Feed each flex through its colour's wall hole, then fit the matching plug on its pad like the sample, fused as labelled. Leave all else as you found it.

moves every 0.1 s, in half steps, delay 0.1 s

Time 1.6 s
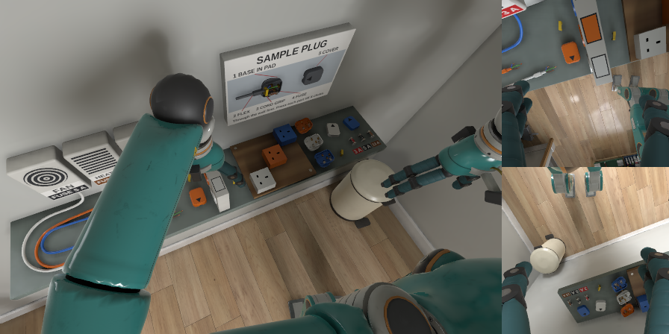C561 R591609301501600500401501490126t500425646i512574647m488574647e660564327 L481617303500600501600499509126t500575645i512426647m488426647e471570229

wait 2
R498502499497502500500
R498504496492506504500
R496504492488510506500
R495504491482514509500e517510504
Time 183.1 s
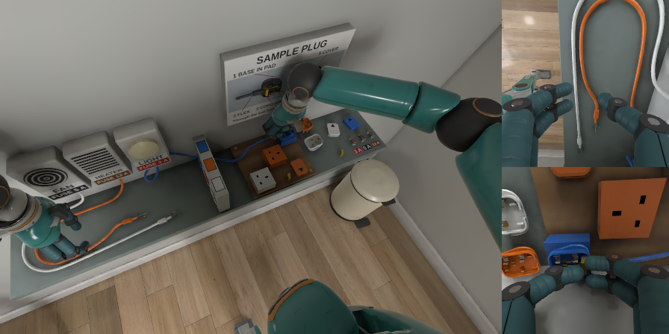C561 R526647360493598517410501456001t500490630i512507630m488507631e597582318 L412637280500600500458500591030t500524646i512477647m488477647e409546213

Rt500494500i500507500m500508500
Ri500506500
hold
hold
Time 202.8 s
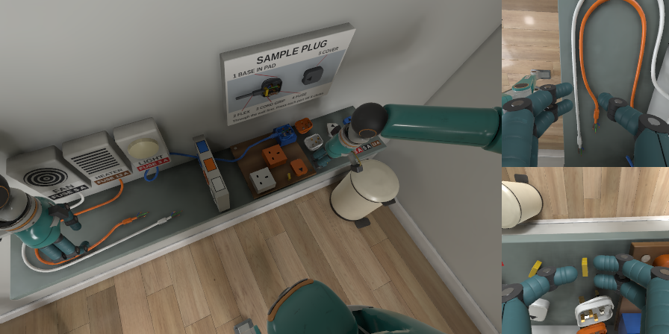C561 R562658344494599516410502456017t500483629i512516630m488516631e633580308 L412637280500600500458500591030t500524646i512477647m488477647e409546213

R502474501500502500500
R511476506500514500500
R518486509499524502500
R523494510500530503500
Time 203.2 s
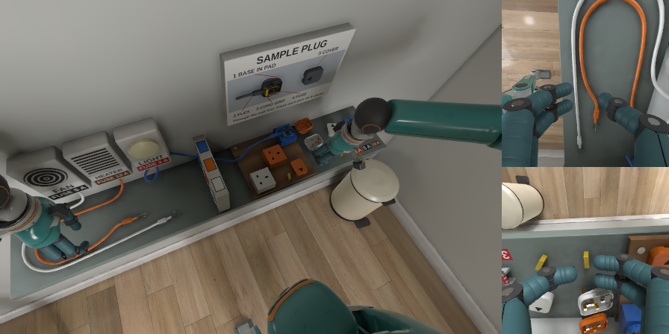C561 R563654344495599516408502460017t500483629i512516630m488516631e633578308 L412637280500600500458500591030t500524646i512477647m488477647e409546213

R525498510502532501500
R526498513502534501500
R526498513502534501500
R526500513502534501500
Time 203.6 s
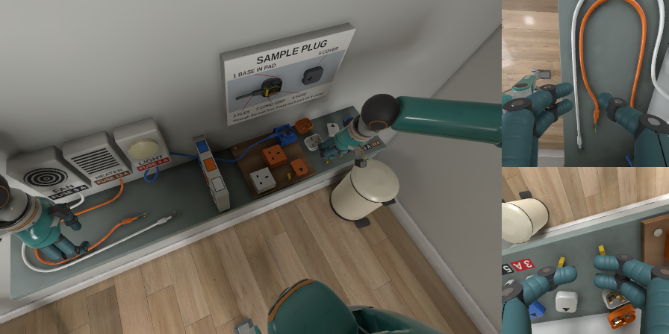C561 R568653347497598517402500482017t500483629i512516630m488516631e636577306 L412637280500600500458500591030t500524646i512477647m488477647e409546213

R524500511502532501500
R524498511502532501500
R523498510500530500500
R515500507499518502500
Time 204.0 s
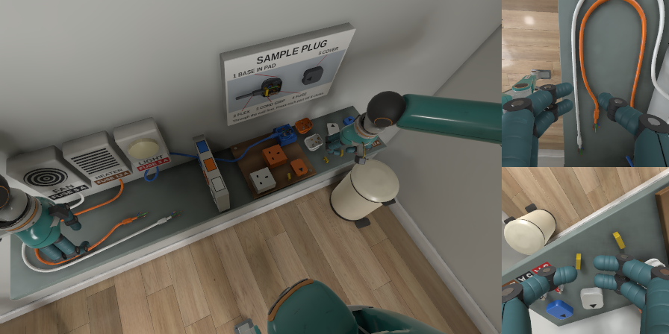C561 R573653349501598519400499507017t500483629i512516630m488516631e638577305 L412637280500600500458500591030t500524646i512477647m488477647e409546213

hold
R500500500500502500500
hold
hold
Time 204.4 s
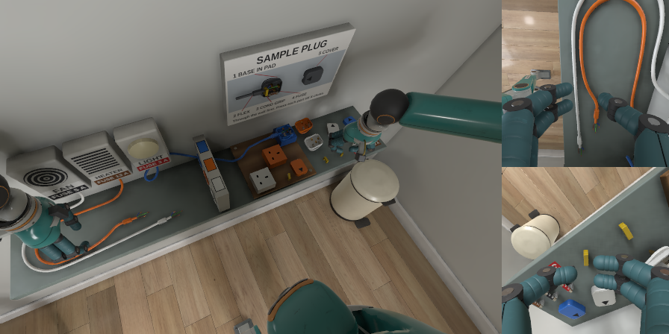C561 R575653350502598518401499516017t500483629i512516630m488516631e638577305 L412637280500600500458500591030t500524646i512477647m488477647e409546213

R499510502
R499520504
R499524504
R498520503
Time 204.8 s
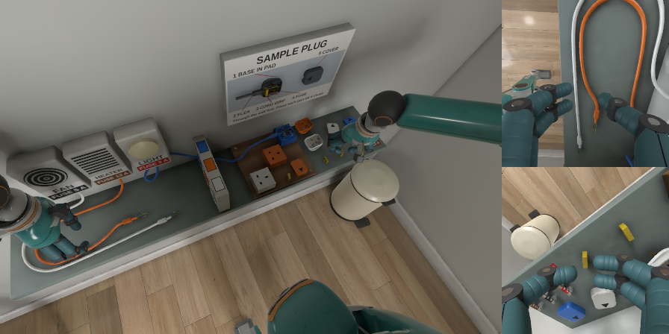C561 R575655351502598518401499516017t500483629i512516630m488516631e638578305 L412637280500600500458500591030t500524646i512477647m488477647e409546213

R499514502
R500510500
hold
R500502500
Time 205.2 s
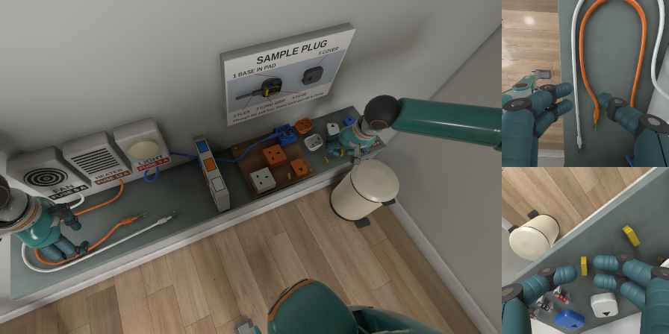C561 R575658351502598518401499516017t500483629i512516630m488516631e637580306 L412637280500600500458500591030t500524646i512477647m488477647e409546213

Rt500505500i500496500m500495500
Rt500506500i500495500
Rm500495500
Rt500504500i500495500m500494499
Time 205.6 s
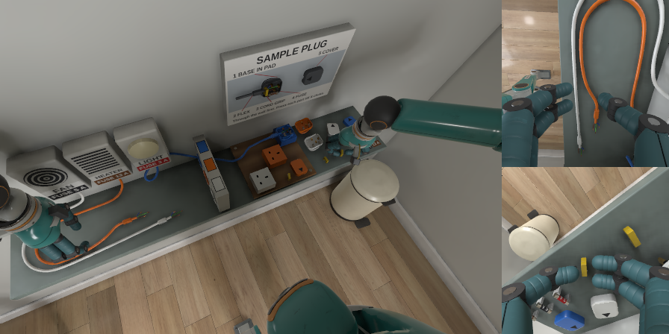C561 R575658351502598518401499516009t500487629i512513630m488513631e637580306 L412637280500600500458500591030t500524646i512477647m488477647e409546213

Rt500503500i500495500m500495500
Rt500503500i500495500m500495500
Rt500503500i500495500m500495500
Rt500500499i500500499m500499499
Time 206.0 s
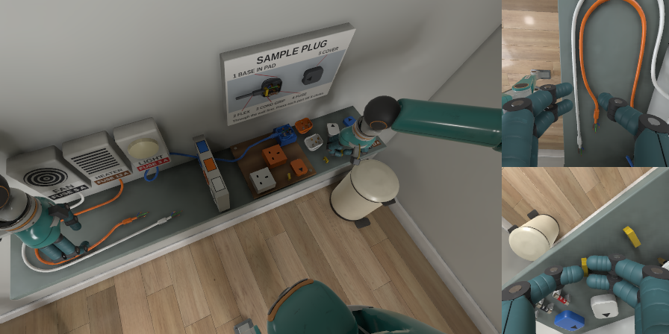C561 R575658351502598518401499516002t500490630i512509631m488508631e637580306 L412637280500600500458500591030t500524646i512477647m488477647e409546213

Rt500502498i500499499m500498498
hold
Ri500498499m500498499
hold
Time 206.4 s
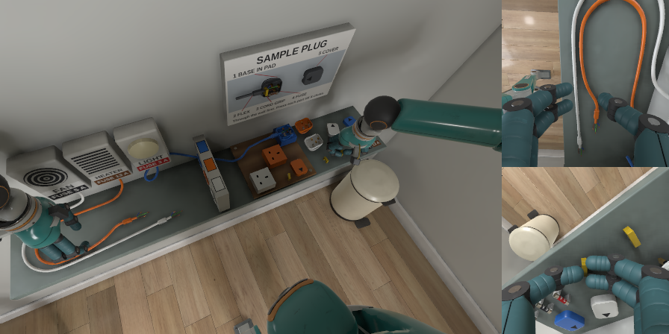C561 R575658351502598518401499516001t500490629i512509631m488507631e637580306 L412637280500600500458500591030t500524646i512477647m488477647e409546213

hold
hold
hold
R500496500
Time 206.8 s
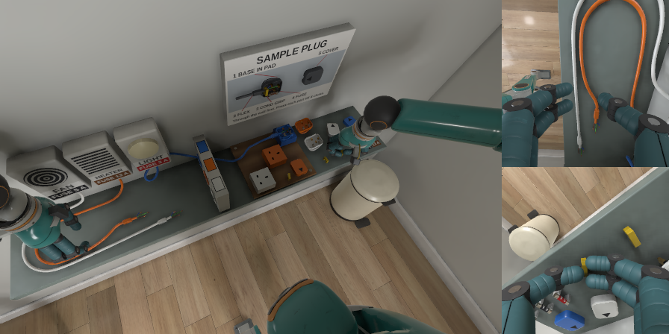C561 R575658351502598518401499516001t500490629i512508630m488507631e637580306 L412637280500600500458500591030t500524646i512477647m488477647e409546213

R500492500
R500486500
R500484500
R500478500e500482500
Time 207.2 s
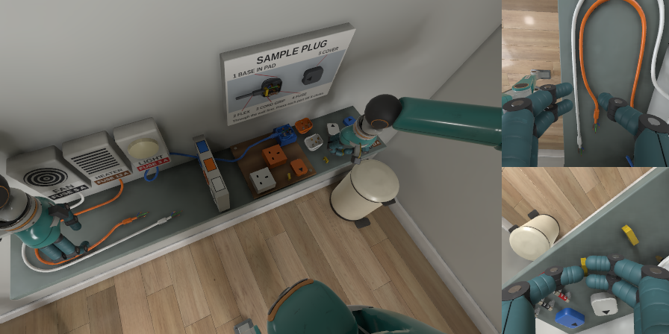C561 R575657351502598518401499516001t500490629i512508630m488507631e637580305 L412637280500600500458500591030t500524646i512477647m488477647e409546213

R500474500
R500480500
hold
hold
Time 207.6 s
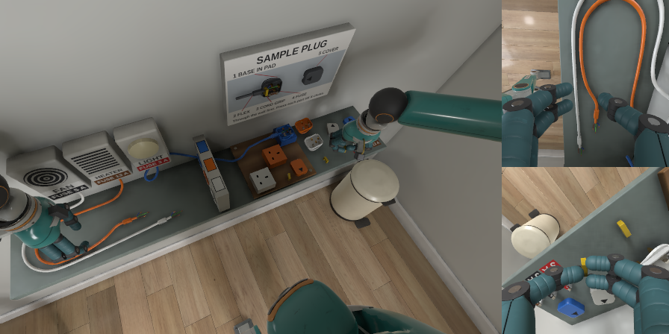C561 R575652351502598518401499516001t500490629i512508630m488507631e638576305 L412637280500600500458500591030t500524646i512477647m488477647e409546213

hold
R469488504502488501500
R439474506500474503500
R424468509500468503500
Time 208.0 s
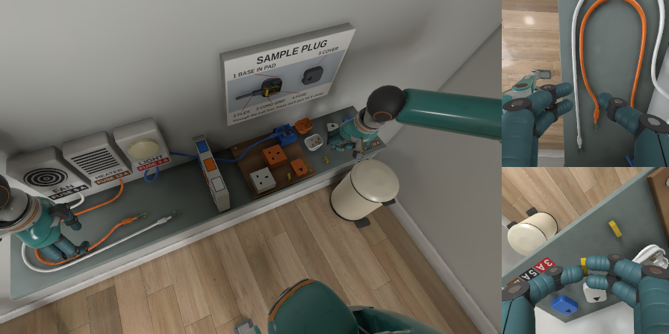C561 R570650351500598519400498509001t500490629i512508630m488507631e636576306 L412637280500600500458500591030t500524646i512477647m488477647e409546213

R421472509499468504500
R420476508501468506500
R421480509501468506500
R419484510501468506500
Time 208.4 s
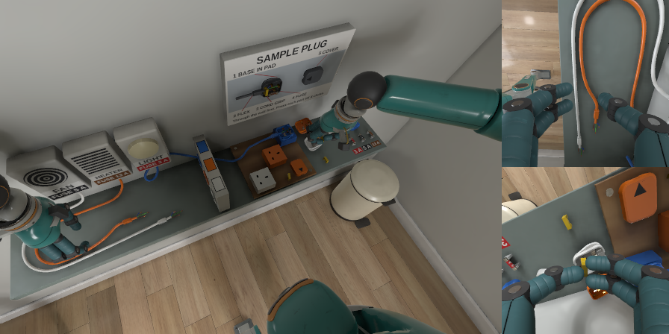C561 R553644353492598518401495485001t500490629i512508630m488507631e627577311 L412637280500600500458500591030t500524646i512477647m488477647e409546213

R416486510501468506500
R419488510501468506500
R422490512502468504500e438500517
R435502515500476503500
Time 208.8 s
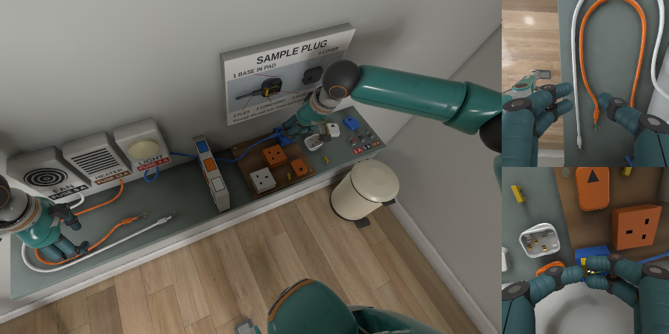C561 R535642355485598515408491462001t500490629i512508630m488507631e615579315 L412637280500600500458500591030t500524646i512477647m488477647e409546213

R452512516499484502500
R470518515499492502500m500497498
R486518514500496500500
R495512509
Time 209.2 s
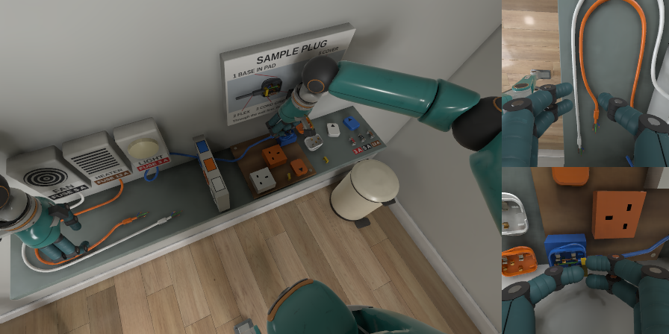C561 R526644359482598513413491452001t500490629i512508630m488507631e603581318 L412637280500600500458500591030t500524646i512477647m488477647e409546213

hold
R500500500
hold
hold
R503502502
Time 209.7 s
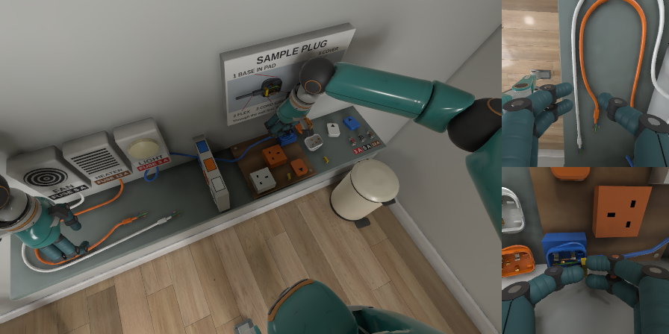C561 R525645359482598513413491452001t500490629i512508630m488507631e603582318 L412637280500600500458500591030t500524646i512477647m488477647e409546213

R502506504498502499500
R502508504
R500508503
R500508503
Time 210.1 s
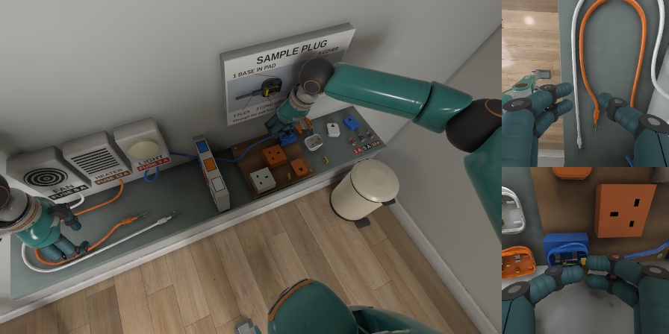C561 R526646360483598512412491453001t500490629i512508630m488507631e602582318 L412637280500600500458500591030t500524646i512477647m488477647e409546213

R500506500
R500504500
hold
hold
hold
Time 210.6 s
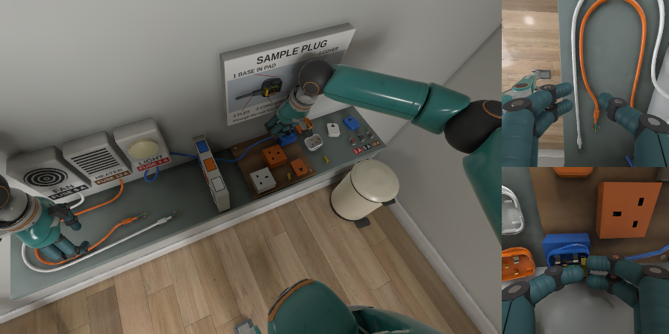C561 R526647360483598512412491453001t500490629i512508630m488507631e602583318 L412637280500600500458500591030t500524646i512477647m488477647e409546213

hold
R500502500
R500504500
R500504500
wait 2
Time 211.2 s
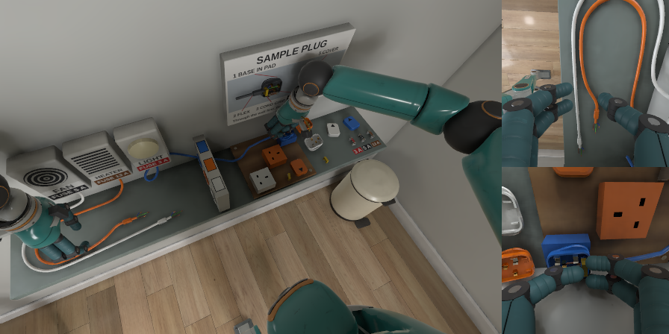C561 R526648360483598512412491453001t500490629i512508630m488507631e602583318 L412637280500600500458500591030t500524646i512477647m488477647e409546213

hold
Rt500501500m500498499
Rt500499500i500499500m500499500
Rt500498500i500502500m500502500
Rt500497500i500504500m500503500
Rt500496500i500505500m500505500
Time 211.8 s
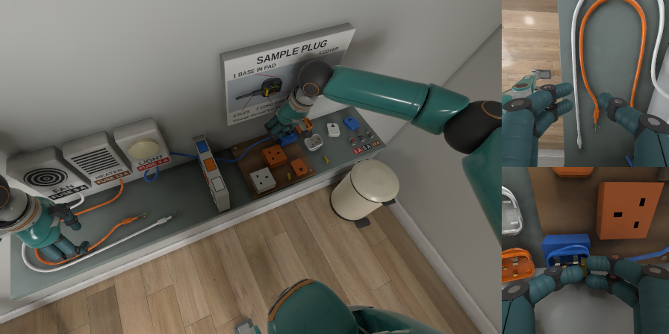C561 R526648360483598512412491453002t500489629i512508630m488507631e602583318 L412637280500600500458500591030t500524646i512477647m488477647e409546213

Ri500505500m500506500
hold
Rt500499500
hold
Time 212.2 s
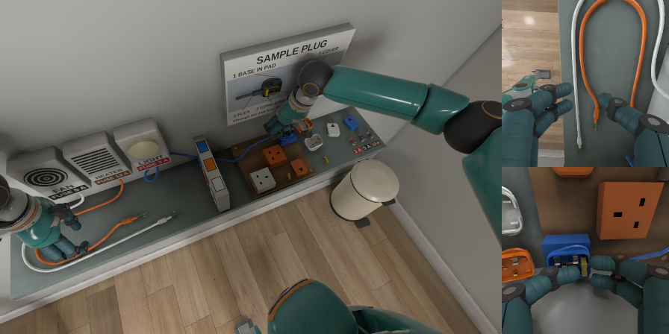C561 R526648360483598512412491453011t500485629i512514630m488513631e602583318 L412637280500600500458500591030t500524646i512477647m488477647e409546213

hold
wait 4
R500502500501502496500
R500502500503504490500
R498502499504504485500
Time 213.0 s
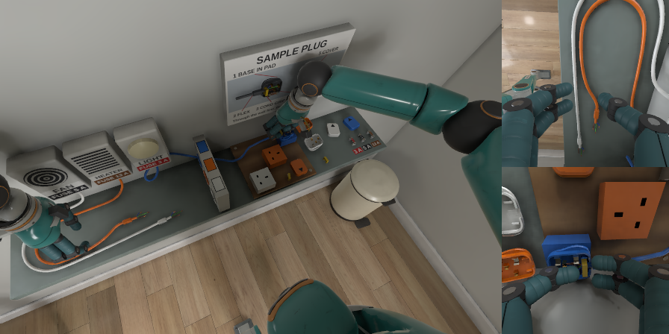C561 R526648360485598513412493454012t500485629i512514631m488514631e601583318 L412637280500600500458500591030t500524646i512477647m488477647e409546213

R500502500506502487500
hold
R500500500
hold
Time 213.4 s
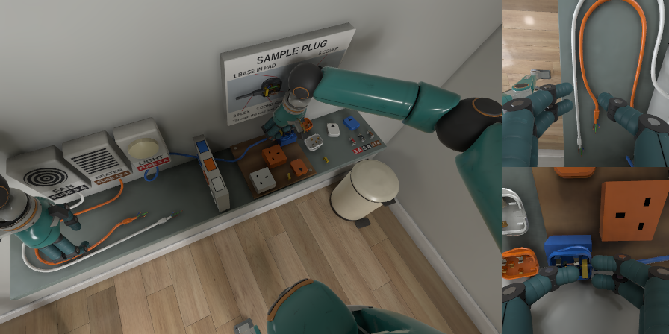C561 R526649360493598516411501455012t500485629i512514631m488514631e598582318 L412637280500600500458500591030t500524646i512477647m488477647e409546213

Rt500506500i500495500m500495500
hold
Ri500495500m500495500
Rt500504500i500495500m500495500
Rt500503500i500495500m500495500
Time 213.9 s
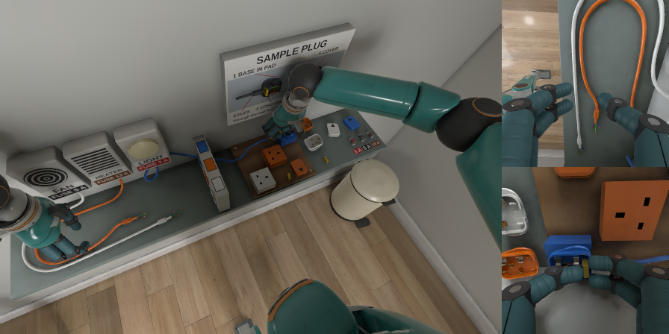C561 R526648360493598516411501455003t500490629i512510631m488510631e597582318 L412637280500600500458500591030t500524646i512477647m488477647e409546213

Rt500499500i500499500m500499500
Rt500501498i500499498m500499498
Ri500499498m500499498
Rt500503498i500498499m500498499
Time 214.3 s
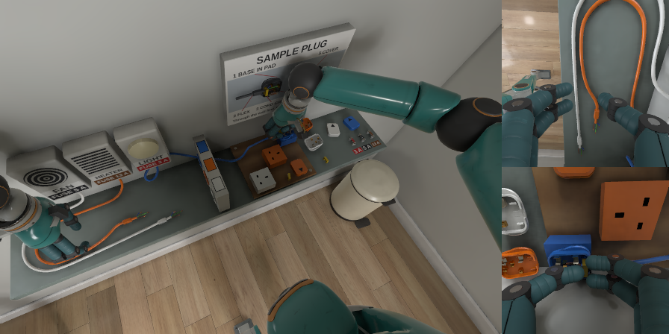C561 R526648360493598516411501455001t500490630i512509631m488508631e597582318 L412637280500600500458500591030t500524646i512477647m488477647e409546213

hold
hold
hold
hold
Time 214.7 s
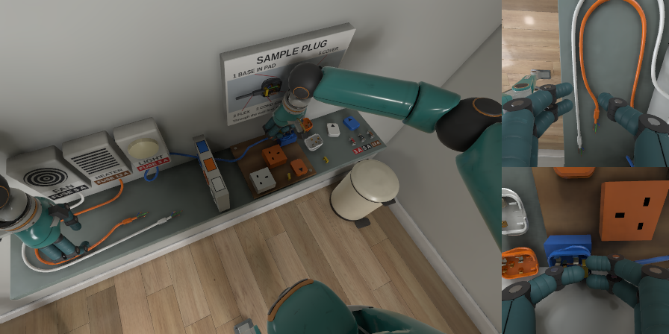C561 R526648360493598516411501455001t500490629i512509631m488508631e597582318 L412637280500600500458500591030t500524646i512477647m488477647e409546213

R500498500
R500494500
R500492500
R500492500
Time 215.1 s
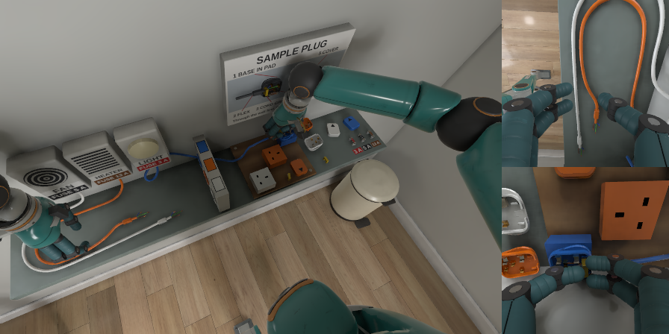C561 R526648360493598516411501455001t500491629i512508631m488508631e598582318 L412637280500600500458500591030t500524646i512477647m488477647e409546213

R500488500
R500490500
R500494500
hold
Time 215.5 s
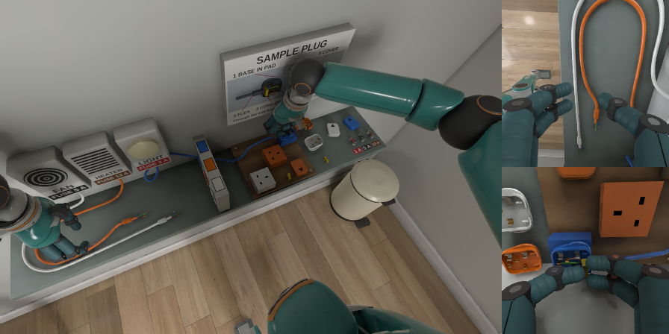C561 R526646360493598516411501455001t500491629i512508631m488508631e598581318 L412637280500600500458500591030t500524646i512477647m488477647e409546213

hold
R524488483
R550476466
R571478459
R582490460e588478482
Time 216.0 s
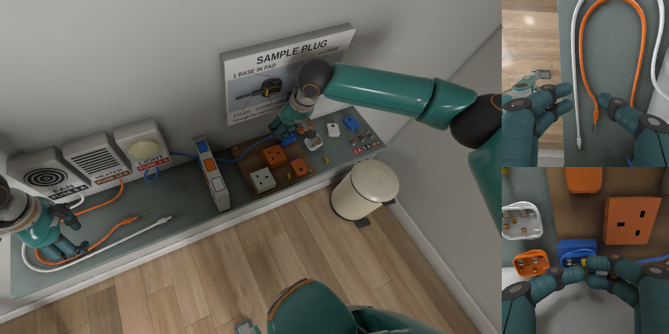C561 R533642355492598516411501455001t500491629i512508631m488508631e609578317 L412637280500600500458500591030t500524646i512477647m488477647e409546213

R588504470498500503500
R587516480495500506500
R587528490493500509500
R585534496491502511500
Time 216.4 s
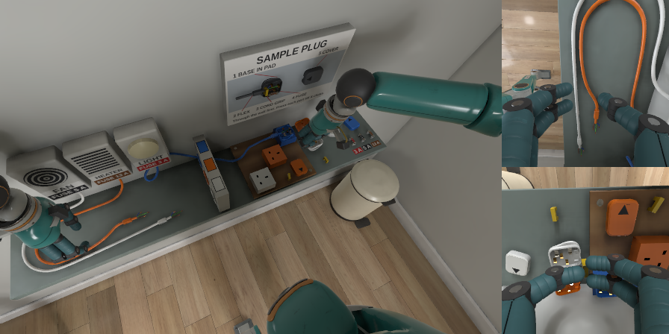C561 R552644349489598514411497455001t500491629i512508631m488508631e629576310 L412637280500600500458500591030t500524646i512477647m488477647e409546213

R582536496493502512500
R578536498494500511500
R564528497495500509500
R545520497497500508500
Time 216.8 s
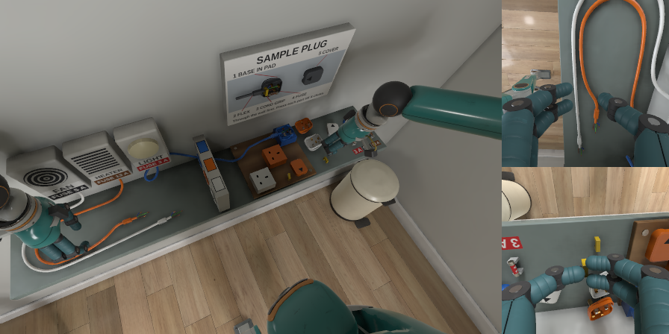C561 R567651349482598510411488456001t500491629i512508631m488508631e640577304 L412637280500600500458500591030t500524646i512477647m488477647e409546213

R524510499
hold
hold
hold
